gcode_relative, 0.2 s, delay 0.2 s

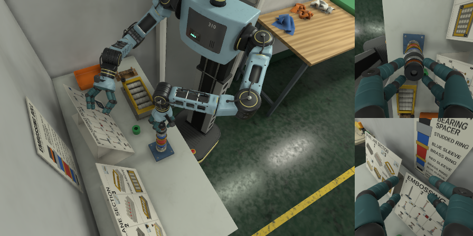R 638 -136 1127, 75 35 -56, 42 -91 0, 51, tips 19 -34 131, 19 34 131, -19 34 131, -19 -34 131. L 478 75 1034, 1 0 -100, 95 -32 1, 29, tips 19 23 131, 19 -23 131, -19 -23 131, -19 23 131. Base. Camera 872 422 1893, -46 -31 -83, -64 76 7

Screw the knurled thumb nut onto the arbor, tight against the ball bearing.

T1 G91 G1 X0.0 Y0.0 Z0.0 A0.0 B0.0 C0.0 S51.7
T2 G91 G1 X0.2 Y0.4 Z0.0 A0.1 B0.2 C24.9 S29.8
